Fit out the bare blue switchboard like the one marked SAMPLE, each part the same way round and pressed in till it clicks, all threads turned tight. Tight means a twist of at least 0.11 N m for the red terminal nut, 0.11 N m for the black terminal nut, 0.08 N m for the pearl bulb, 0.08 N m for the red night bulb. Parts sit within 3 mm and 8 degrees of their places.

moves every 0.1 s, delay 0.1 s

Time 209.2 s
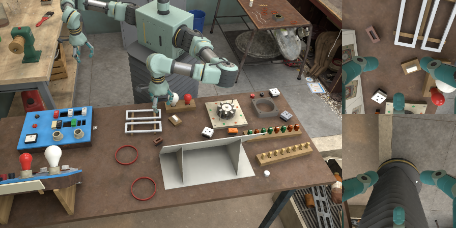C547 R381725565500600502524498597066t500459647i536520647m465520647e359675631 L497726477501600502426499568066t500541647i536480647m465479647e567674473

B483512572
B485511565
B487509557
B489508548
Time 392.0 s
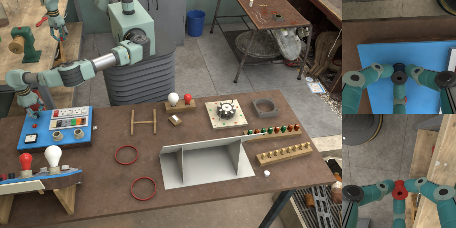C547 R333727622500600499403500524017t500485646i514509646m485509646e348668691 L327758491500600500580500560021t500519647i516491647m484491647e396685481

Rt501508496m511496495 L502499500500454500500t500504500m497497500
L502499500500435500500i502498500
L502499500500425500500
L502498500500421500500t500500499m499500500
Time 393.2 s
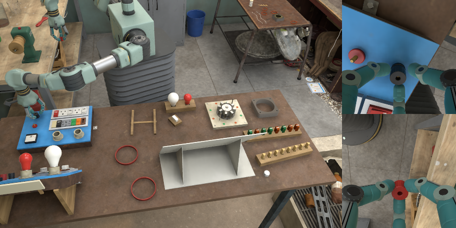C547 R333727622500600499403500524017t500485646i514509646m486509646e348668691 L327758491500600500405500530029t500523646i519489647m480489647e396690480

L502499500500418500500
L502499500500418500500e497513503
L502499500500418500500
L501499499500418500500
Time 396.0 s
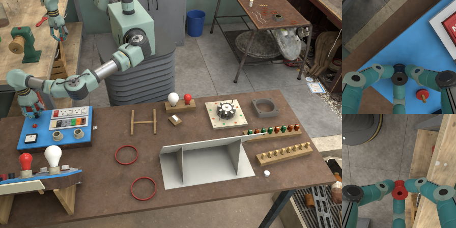C547 R333727622500600499403500524017t500485646i514509646m485509646e348668691 L327758491500600500600500493017t500517647i513492646m485492647e397703481

L501498499500564500500
L502498499500574500500i489506494
L502498499500579500500i488507493m514507493
L501498499500581500500t500488495i486508493m515508492
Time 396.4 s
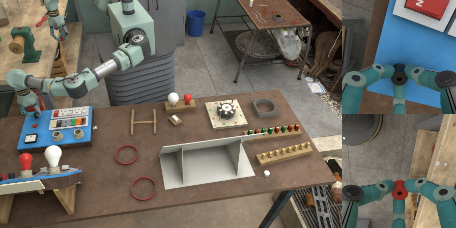C547 R333727622500600499403500524017t500485646i514509646m485509646e348668691 L327758491501600500571499429017t500517647i514492646m486492647e397700480

L501498499501582500500t500487494i485509491m517509491
L501498499501582500500i484509490m517510490
L501498500501582500500e499492502
L501498500500582500500i483509490
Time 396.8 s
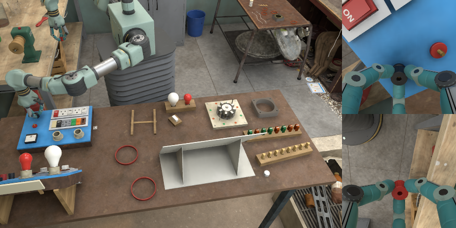C547 R333727622500600499403500524017t500485646i514509646m485509646e348668691 L327758491501600500492500400016t500517646i514492646m486492647e397696480

L501498500500582501500
L501498500500582500500
L501498500501582500500
L501498500500583500500
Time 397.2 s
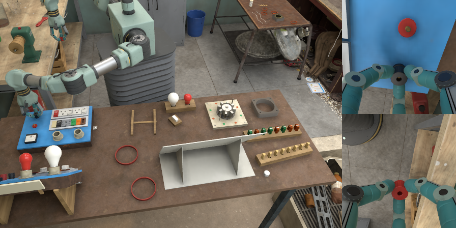C547 R333727622500600499403500524017t500485646i514509646m485509646e348668691 L327758491501600500418500442016t500517646i513492646m486492647e396693480

L501498500501583500500
L501498500500582500500
L501498500501582500500
L502498500500582500500
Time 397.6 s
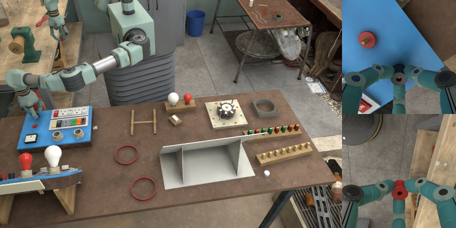C547 R333727622500600499403500524017t500485646i514509646m485509646e348668691 L327758491501600500403501525016t500517646i513492646m486492647e396690480

L502498500501582500500
L502498500500582500500
L502498500501582500500
L502498500500582500500i484510491m518509490
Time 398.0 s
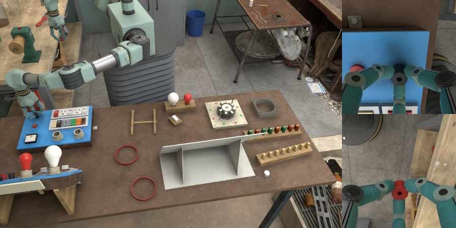C547 R333727622500600499403500524017t500485646i514509646m485509646e348668691 L327758491501600500457501590016t500517646i513492646m486492647e396687481

L502498500501582500500
L502498500501583500500
L502499500501583500500
L502498500500578500500
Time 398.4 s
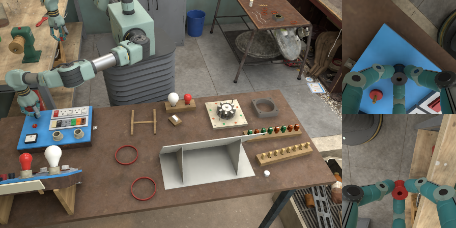C547 R333727622500600499403500524017t500485646i514509646m485509646e348668691 L327758491501600500542500591016t500517646i513492646m486492647e396685481

L502498500500558500500
Rt501508497i487491492
L501498500500515500500t500489495i486508492m515508492
Lt500491496i489507494m513506494
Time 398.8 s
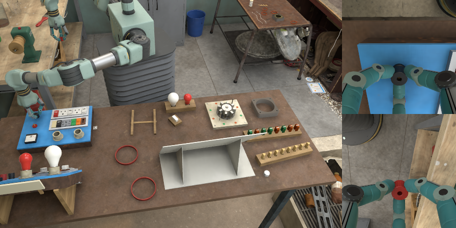C547 R333727622500600499403500524017t500484646i514508646m486508646e348668691 L327758491500600500580500560016t500517646i514492646m486492647e395684481

Rt501509496
hold
Lt500493497i491505495m510505495
Lt500498499i497502499m504502499
L502498499501499501500t500501500i501500500m499500500
L502498499501498501500t500502500i502499500m498499500
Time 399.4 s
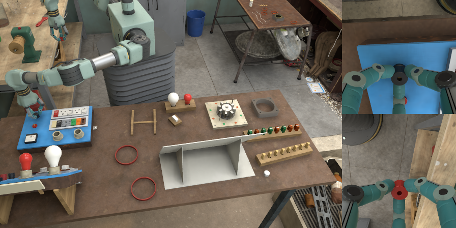C547 R333727622500600499403500524017t500484646i514508646m486508646e348668691 L327758491500600500581500559018t500518647i514492647m485492647e395684481

L502499500500494501500t500503500i503498500m497498500e499506500
L502499500500478500500t500504500i503498500m497497500
L502499500500458500500i504497500m497498500
L502499499500441500500t500501500
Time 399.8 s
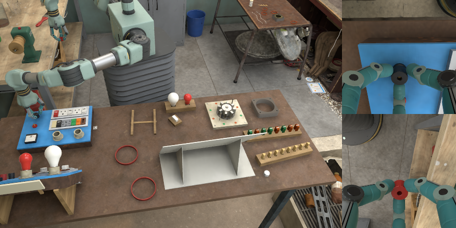C547 R333727622500600499403500524017t500484646i514508646m486508646e348667691 L327758491500600500573500568026t500522647i517490647m482490647e396685481

L502499500500431500500m499499499
L502499500500427500500
L502499500500425500500
L502499500500425500500
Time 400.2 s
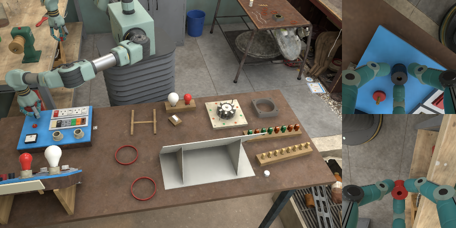C547 R333727622500600499403500524017t500484646i514508646m486508646e348667691 L327758491500600500511500599029t500523647i520489647m481489647e396687480

L502498500500425500500
L502498500500425500500
L502498500500425500500
L502499500500424500500e499511500
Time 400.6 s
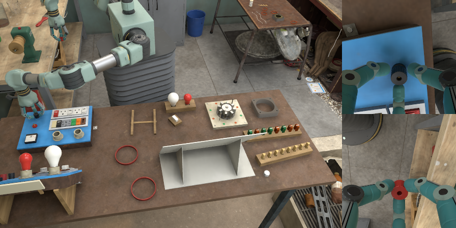C547 R333727622500600499403500524017t500484646i514508646m486508646e348667691 L327758491500600500437500577029t500522647i520489647m481488646e396688480

L502499499500424500500
L502499500500424500500
L501498500500425500500
L501499500500425500500
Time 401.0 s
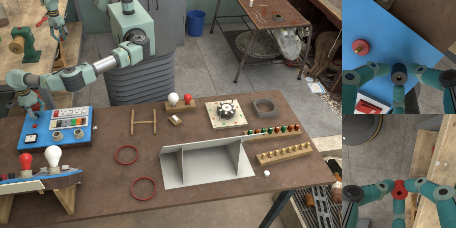C547 R333727622500600499403500524017t500484646i514508646m486508646e348668691 L327758491500600500400500508029t500522647i520489647m481488646e397691480

Rt501509496 L502499500500425500500
Rt501509496 L502499500500425500500
Rt501509496 L502499500500425500500
Rt501509496 L501499500500424500500e497513504
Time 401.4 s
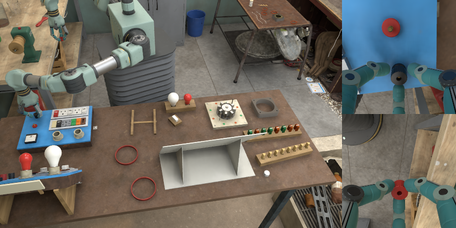C547 R333727622500600499403500524017t500484646i514508646m486508646e348668691 L327758491500600500425500434029t500522647i520489647m481488646e397693479

Rt501509496 L501499500500424500500
Rt501509496i486492493 L501499500500424500500
Rt501509496 L502499500500428500500
Rt501509496 L502499500500447500500
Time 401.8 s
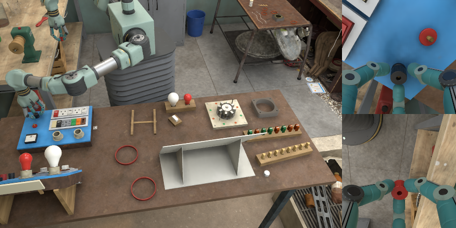C547 R333727622500600499403500524017t500484646i514508646m486508646e348667691 L327758491500600500495500400029t500522647i520489647m481488646e397697480

Rt501509496i485492492
Rt501509496
Rt501509496 L501499500500495500500
Rt501509496i486491492
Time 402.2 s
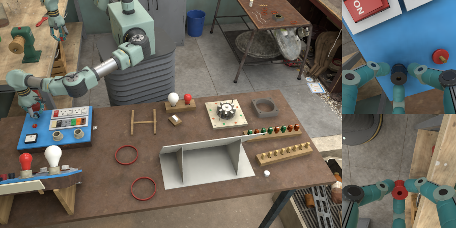C547 R333727622500600499403500524017t500485646i514509646m485508646e348667691 L327758491500600500531500405029t500522647i520489647m481488646e397698480

Rt501509496
Rt501509496
Rt501509496 L502498500t500495500i496502500m503502500
Rt501509496 Lt500494500i495503500m504503500
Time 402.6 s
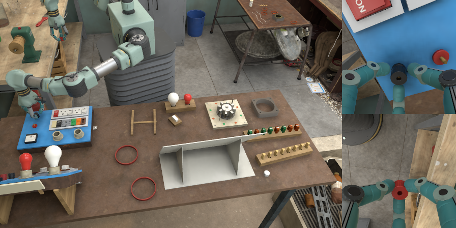C547 R333727622500600499403500524017t500485646i514509646m486509646e348667691 L327758491500600500532500405028t500522647i519489647m481489647e397698480

Rt501509496 Lt500494500
Rt501509496 Lt500494500i495503500m504503500
Rt501509496 Lt500499499i495503500m504503500
Rt501509496 Lt500496498i495503498m504502498
Rt501509496 Lt500491495i490506494m510506494
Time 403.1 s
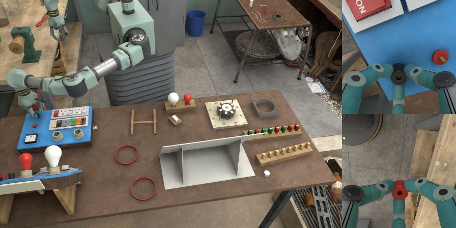C547 R333727622500600499403500524017t500485646i514509646m486509646e348667691 L327758491500600500532500405019t500517647i515491648m484491647e397698480

Rt501509496 Lt500485493i484509490m516509491
Rt501509496 L501499499500504500500t500485493i484509490m516509491
Rt501509496 L502498500500524500500
Rt501509496 L502498500500548500500i485510490
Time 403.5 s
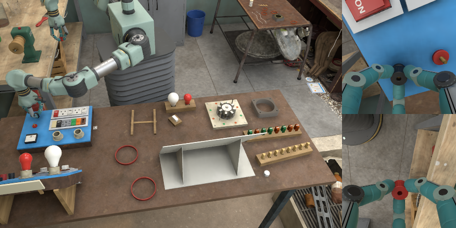C547 R333727622500600499403500524017t500485646i514509646m486509646e348667691 L327758491500600500526500404016t500515647i514491647m485491646e397698480

Rt501509496 L502498500500567500500
Rt501509496 L501498500500576500500
Rt501509496 L502498500500580500500
Rt501509496 L502498500500581500500
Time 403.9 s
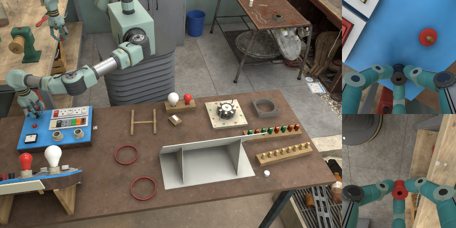C547 R333727622500600499403500524017t500485646i514509646m486509646e348667691 L327758491500600500454500411016t500516647i513491646m485492646e397694480

Rt501509496 L502498500500582500500
Rt501509496 L502498500500582500500
Rt501509496 L502498500500582500500
Rt501509496 L502498500500582500500i486511491m516509491e498496503
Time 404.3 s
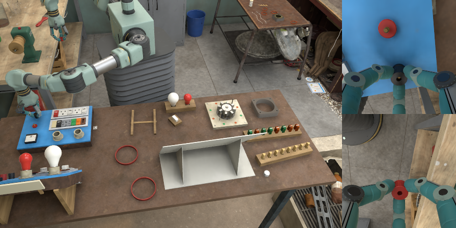C547 R333727622500600499403500524017t500485646i514509646m486509646e348667691 L327758491500600500403500478016t500516647i513491646m485492646e397691480

Rt501509496 L502498500500582500500
Rt501509496 L502498500500582500500
Rt501509496 L502498500500582500500
Rt501509496 L502498500500582500500
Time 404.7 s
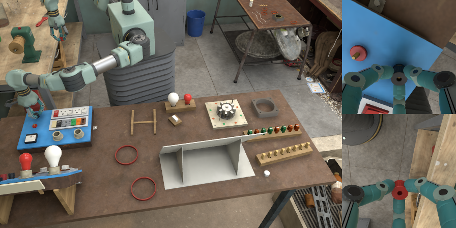C547 R333727622500600499403500524017t500485646i514509646m486509646e348667691 L327758491500600499420500560016t500516647i513490646m485493646e396689480

Rt501509496 L502498500500582500500i488513491m517507491
Rt501509496 L503498500500578500500i489515492m518505491
Rt501509496 L503498500500558500500i491517492m519503491
Rt501509496 L503498499500535500500
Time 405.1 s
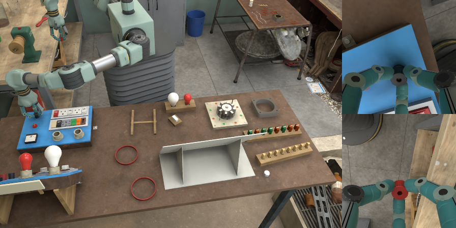C547 R333727622500600499403500524017t500485646i514509646m486509646e348667691 L327758491500600500488500599016t500515647i512490646m484497646e396687480

Rt501509496 Li489516491m519499492
Rt501509496 Li489518490m519497492
Rt501509496
Rt501509496 Li491519490m520495492
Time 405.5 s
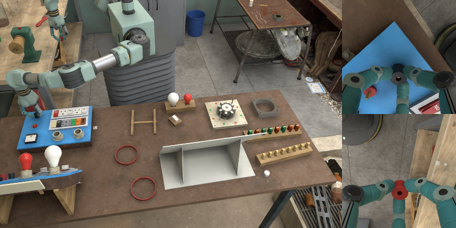C547 R333727622500600499403500524017t500485646i514509646m486509646e348667691 L327758491500600500502500600015t500515647i512489646m484498645e396687480

Rt501509496 Lt500490495i490512493m514500494
Rt501509496 L502498499500500500500t500497498i497505498m505499498
Rt501509496 Lt500501500i501500500m499500500
Rt501509496 Lt500502500i502499500m498498500
Rt501509496 Lt500503500i503499500m498498500
Rt501509496 Lt500503500i504498500m497497500
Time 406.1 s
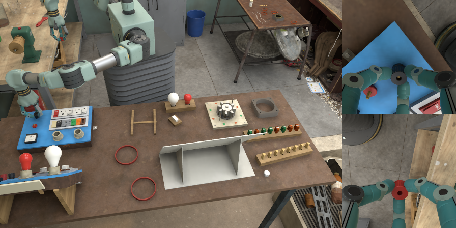C547 R333727622500600499403500524017t500485646i514509646m486509646e348667691 L327758491500600500502500600020t500518647i514488646m482497646e396686480

Rt501509496 Lt500507499i506499500m496494500
Rt501509496 Lt500505500m497493501
Rt501509496 Li504501500m499494501
Rt501509496
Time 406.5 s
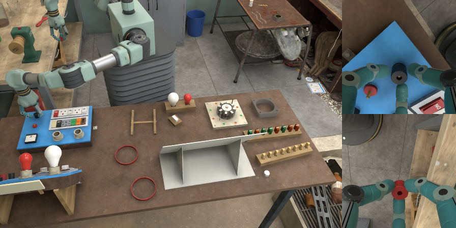C547 R333727622500600499403500524017t500485646i514509646m486509646e348667691 L327758491500600500502500600030t500524646i519487646m479491646e396686480

Rt501509496 L502498500m500498500
Rt501509496 L502491500500498500500m500499500
Rt501509496 L506483500500496500500
Rt501509496 L521473500500494500500
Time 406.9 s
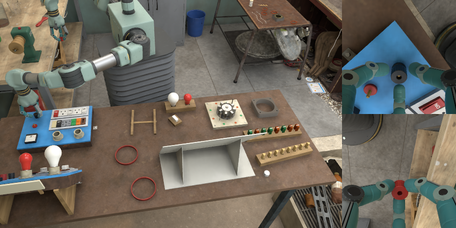C547 R333727622500600499403500524017t500485646i514509646m486509646e348667691 L327756491500600500500500600032t500524647i520488646m479489646e397685480

Rt501509496 L539468500500492500500
Rt501509496 L556465499500491500500
Rt501509496 L569466499500490500500
Rt501509496 L575467499501490500500
